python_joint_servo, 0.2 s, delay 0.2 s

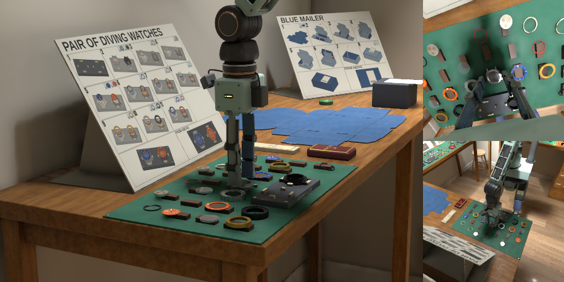R joints -17 46 -20 96 21 42 -9, 552 15 35, -1 0 -100, -9 -100 0, 47. Torso joints 435. Base. Camera 89 1231 399, 39 -89 -23, -92 -39 -2
arm.servo_j([-0.290, 0.798, -0.355, 1.682, 0.375, 0.735, -0.160])
arm.gripper.move(0.047)
torso.move(0.435)
base.move(0.000, 0.000, 0.000)

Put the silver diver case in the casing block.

arm.servo_j([-0.288, 0.807, -0.351, 1.682, 0.378, 0.726, -0.161])
arm.gripper.move(0.031)
